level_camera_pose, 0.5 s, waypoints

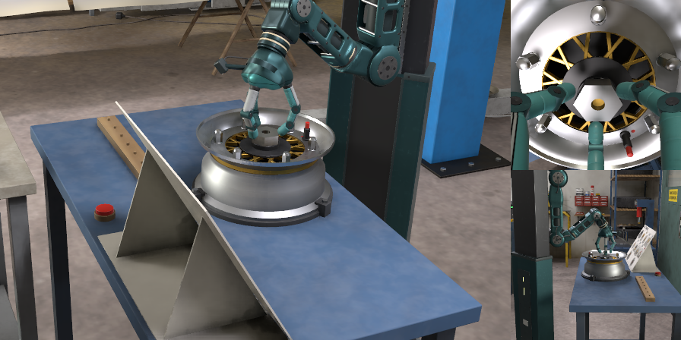R 47 665 1566, -1 100 -1, 58 2 82, 54, tips 0 -35 152, 30 17 152, -31 18 152. Base. Camera 813, 2 44 90, 100 -4 0
R512666641499600499558502582054t500500500i500500500m500500500 B500500500

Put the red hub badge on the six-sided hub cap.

R489659634468592479561537570038t500504500i495497500m506497500
